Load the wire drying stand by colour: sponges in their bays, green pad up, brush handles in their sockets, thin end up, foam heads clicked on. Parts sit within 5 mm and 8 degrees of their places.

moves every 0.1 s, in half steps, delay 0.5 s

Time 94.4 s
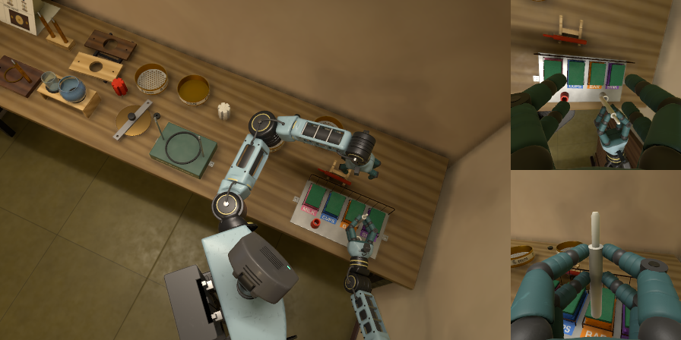C568 R608831332519500598598500481010t518487631i519513631m481513630r481487631e597796209 L599794366528596510591477467063t519539631i519460631m481460631r481540631e521773391

hold
hold
hold
hold
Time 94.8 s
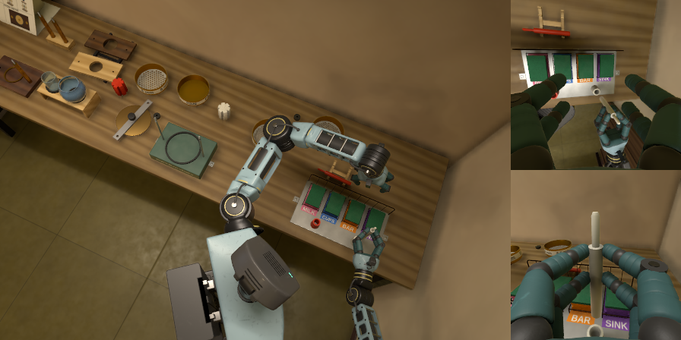C568 R613831322526500596596500474010t518487631i519513631m481513630r481487631e592796201 L607794357528596507589477460063t519539631i519460631m481460631r481540631e531773388

R496510498
R496524500
R495540502
R495550502
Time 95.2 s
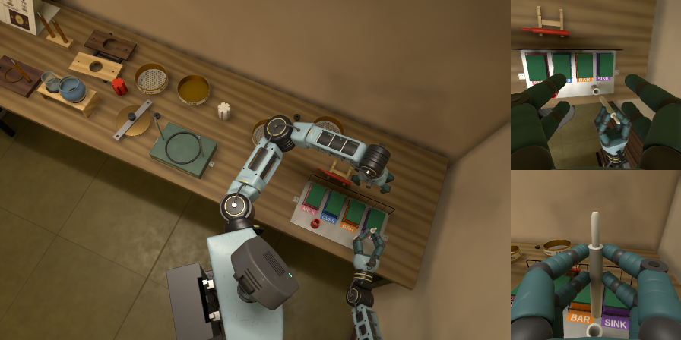C568 R613831322527500596596500473010t518487631i519513631m481513630r481487631e592796201 L607794357528596507589477460063t519539631i519460631m481460631r481540631e531773388

R495548502
R493540501
R496524500
hold
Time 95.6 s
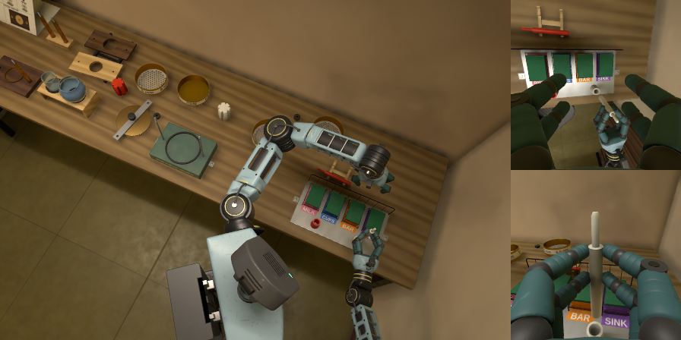C568 R612833322526500596596500474010t518487631i519513631m481513630r481487631e592797201 L607794357528596507589477460063t519539631i519460631m481460631r481540631e531773388

hold
hold
hold
R498508499
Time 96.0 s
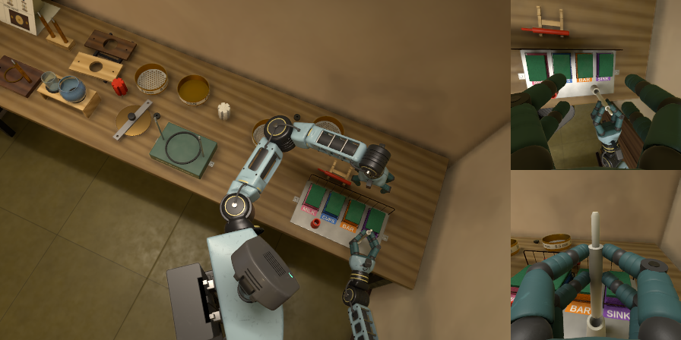C568 R612841323526500596596500474010t518487631i519513631m481513630r481487631e591802203 L607794357528596507589477460063t519539631i519460631m481460631r481540631e531773388

R500520500503502499500
R500530500
R498534499
R498538499500500500500
R498542499
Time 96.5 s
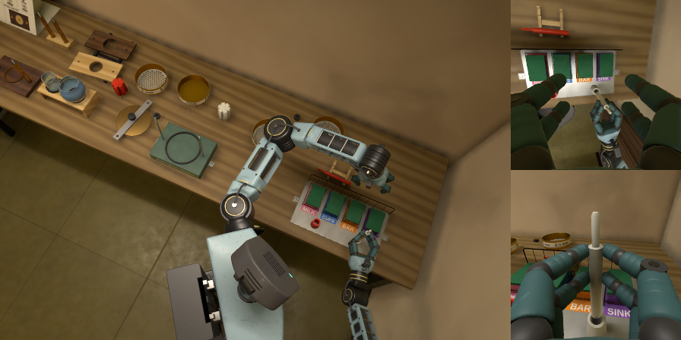C568 R612842323527500596596500473010t518487631i519513631m481513630r481487631e591803204 L607794357528596507589477460063t519539631i519460631m481460631r481540631e531773388

R498544499
R499542497
R499530497
Rm500482492r500520490
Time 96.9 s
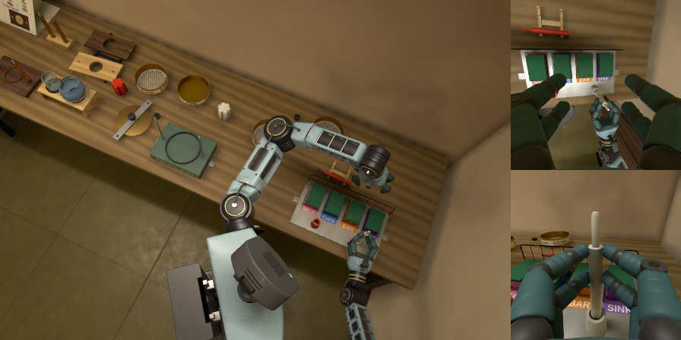C568 R612846323527499596596500473010t518487631i519513631m481513630r481487631e590806206 L607794357528596507589477460063t519539631i519460631m481460631r481540631e531773388

hold
hold
Rt500508497i500485494m500486494r500515493
R499500497t500503499i500495498m500495498r500505498
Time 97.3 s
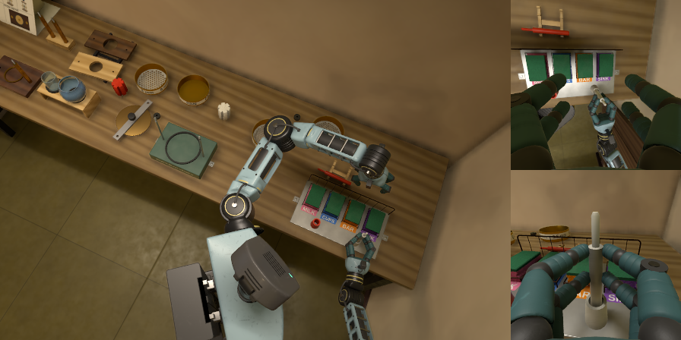C568 R612854323527499596596500473010t518487631i519513631m481513630r481487631e589809208 L607794357528596507589477460063t519539631i519460631m481460631r481540631e531773388

Rt500499500i500501500m500501500r500499500
Rt500497500i500503500m500503500r500497500
Rt500495500i500505500m500505500r500495500
Rt500491500i500509500m500509500r500491500
Rt500493500i500507500m500507500r500493500
Rt500496500i500504500m500504500
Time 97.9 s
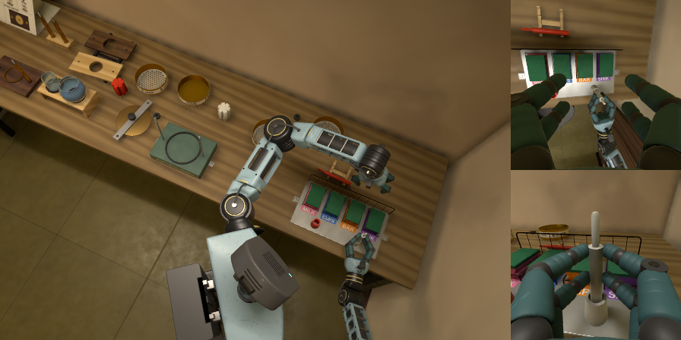C568 R612855323527500596596500473012t518486631i519514631m481514631r481486631e589810209 L607794357528596507589477460063t519539631i519460631m481460631r481540631e531773388

hold
hold
hold
hold
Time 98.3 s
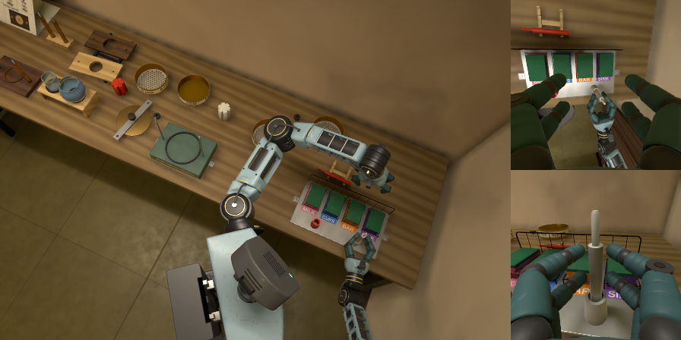C568 R612855323527500596596500473026t518479631i519521631m481521631r481480631e589810209 L607794357528596507589477460063t519539631i519460631m481460631r481540631e531773388

hold
hold
R494490489e503488493 L497506503499494502500t500496500i500503500m500503500r500497500
R491476476 L494514508497488503500t500488500i500512500m500511500r500488500
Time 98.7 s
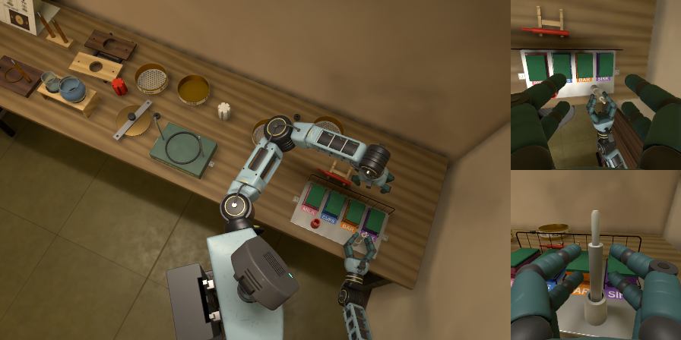C568 R612855323527500596596500473030t518477631i519523631m481523631r481477631e589810209 L607794357528596507589477460063t519539631i519460631m481460631r481540631e531773388

R488456464 L492526518495478506500t500488500m500512500
R486438454 L489534524493470510500t500488500i500512500m500512500r500488500
R485416451 L488542530492464512500t500495500i500512500m500512500r500488500
R484402453 L487548534490460513500t500495500i500505500m500506500r500495500
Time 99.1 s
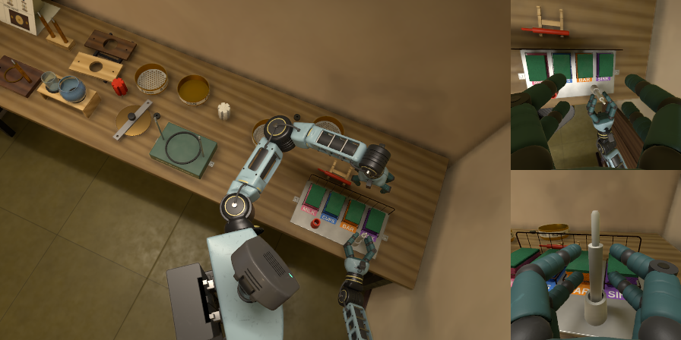C568 R612855323527500596596500473030t518477631i519523631m481523631r481477631e589810209 L607794357528596507589477460063t519539631i519460631m481460631r481540631e531773388

R484400458e497442435 L485552537490456513500t500496500i500506500m500506500r500494500
R486408465 L484554539490456513500t500496499i500505498m500505498r500495498
R488426473 L486554540490456513500t500498500i500503500m500502500r500497500
R491446481 L486554540489456515500t500497500i500505499m500506499r500495499
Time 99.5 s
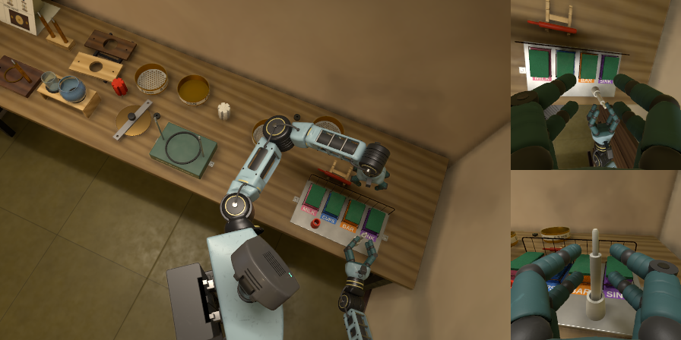C568 R611848317527500596596500473030t518477631i519523631m481523631r481477631e589806203 L606799360524597507594479472037t519525631i519472631m481472632r481528631e530774389

R494468489 L487554538489456515500t500501500i500499500m500499500r500501500
R496484494 L487554538489456515500t500500501i500499500m500499500r500501500
L486554540490456513500t500501500
L484554539490456513500
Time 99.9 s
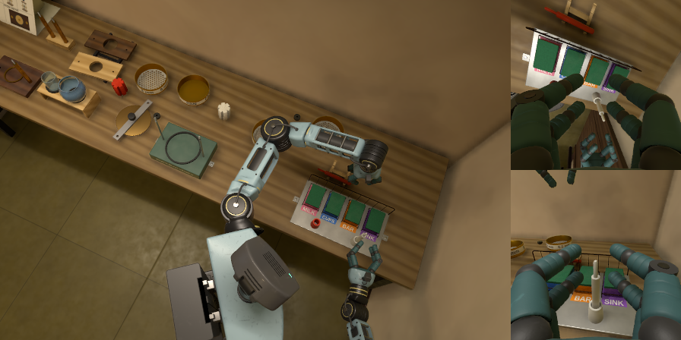C568 R609832311527500596596500473030t518477631i519523631m481523631r481477631e589797191 L603808366515599506599486497025t519521631i519480631m481480631r481520631e528777390

L484554539490456513500
L484554539490456513500
L486556540490456513500
L486558540489456515500
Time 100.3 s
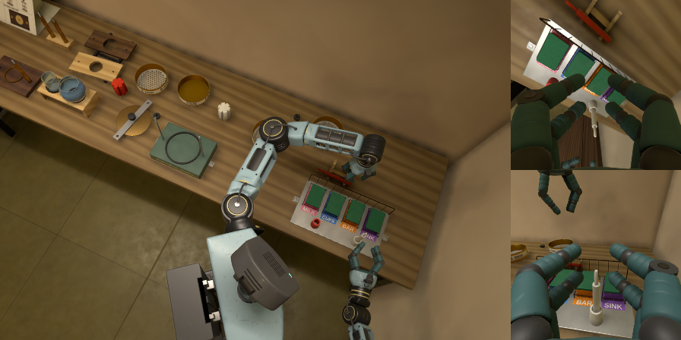C568 R608827309527500596596500473030t518477631i519523631m481523631r481477631e588794187 L601817373505600501597495523024t519520631i519480631m481480631r481520631e527780391

L487560538489456515500
L485560537491456514500
L485562537491456514500
L485564537491456514500
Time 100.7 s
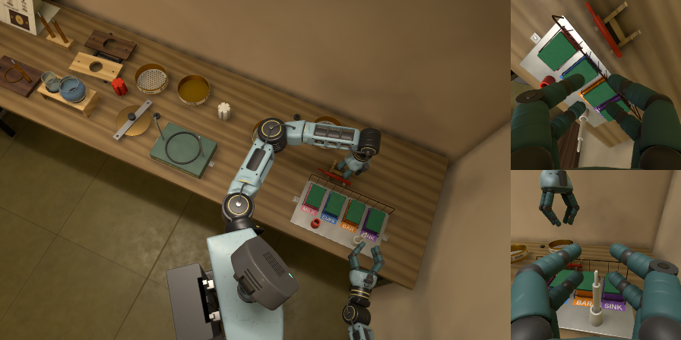C568 R608827309527500596596500473030t518477631i519523631m481523631r481477631e588793187 L599826380498600495588504547024t519520631i519480631m481480631r481520631e525783392

L486564535490460511500
L487566534490464511500
L487570529493466510500
L490572526494470508500
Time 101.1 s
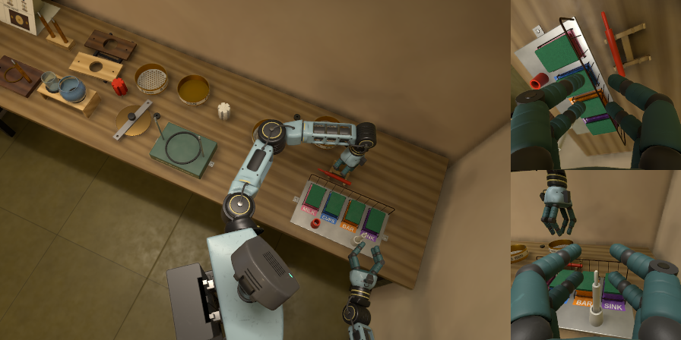C568 R608827309527500596596500473030t518477631i519523631m481523631r481477631e588793187 L597836386492599488573514567024t519520631i519480631m481480631r481520631e525787392

L492566516497478505500
L494554508498488504500
L497534503
L498516499500498500500
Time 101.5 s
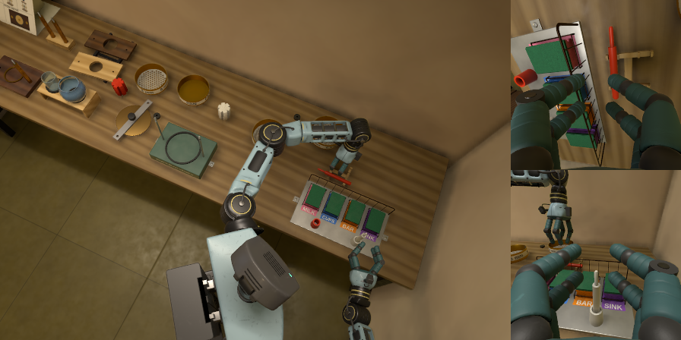C568 R608827309527500596596500473030t518477631i519523631m481523631r481477631e588793187 L594847392488597479555524580024t519520631i519480631m481480631r481520631e525790391

hold
hold
hold
L496512498
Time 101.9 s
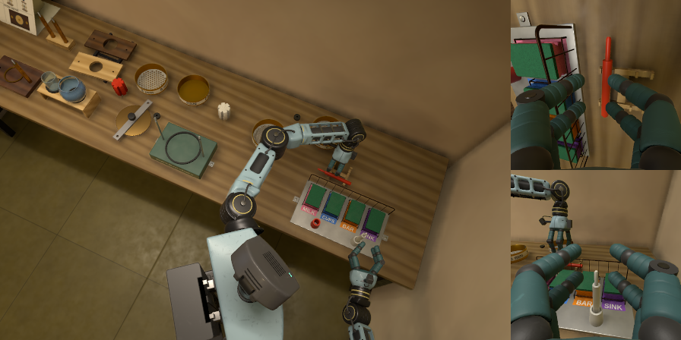C568 R608827309527500596596500473030t518477631i519523631m481523631r481477631e588793187 L593858395487596475544528586024t519520631i519480631m481480631r481520631e526794390

L498530499
L498552499
L498562499
L498560499t500496499i500505499m500506499r500495499
L496548498t500498500i500502500m500502500r500498500
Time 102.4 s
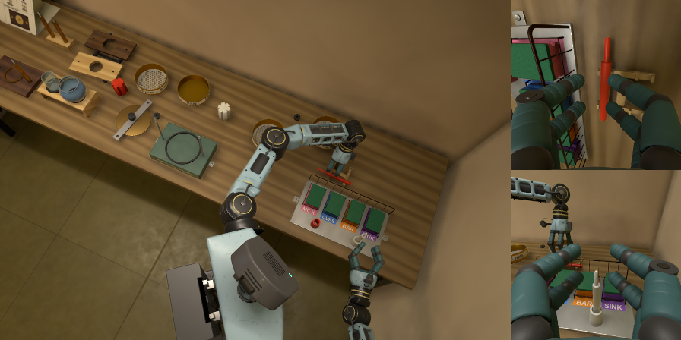C568 R608827309527500596596500473030t518477631i519523631m481523631r481477631e588793187 L594860395488596475543528586024t519520631i519480631m481480631r481520631e527795390

L496530498t500496499i500506498m500507498r500494498
Lt500501501i500499501m500499501r500501501
Lt500496499i500505499m500506498r500494499
Lt500497501i500502501m500503501r500498501
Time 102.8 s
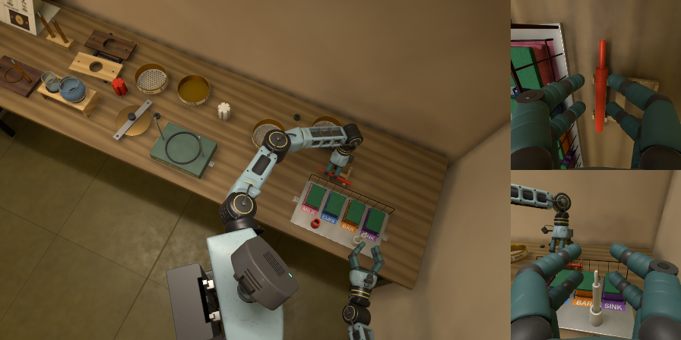C568 R608827309527500596596500473030t518477631i519523631m481523631r481477631e588793187 L593868395487596475543528586024t519520631i519480631m481480631r481520631e528798388

Lt500496501i500503501r500497501
Lt500499501i500498501m500497501r500502501
Lt500497498i500505498m500506498r500494498
Lt500492496i500513494m500514494r500487494
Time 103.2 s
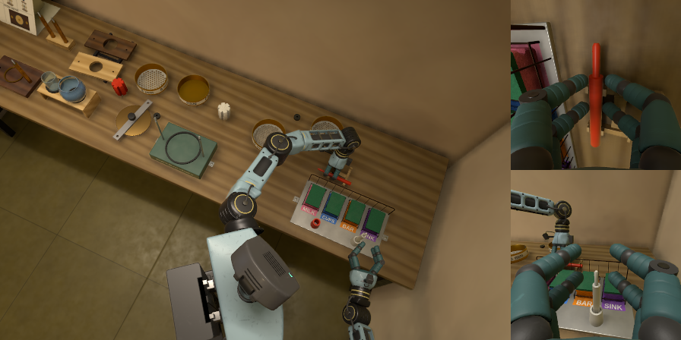C568 R608827309527500596596500473030t518477631i519523631m481523631r481477631e588793187 L593873395487596475543528586018t519518631i519484630m481484630r481516630e529800387

Lt500489495i500519491m500520491r500482492
L499496497m500518491
L499484497i500516493m500517492
L499470497
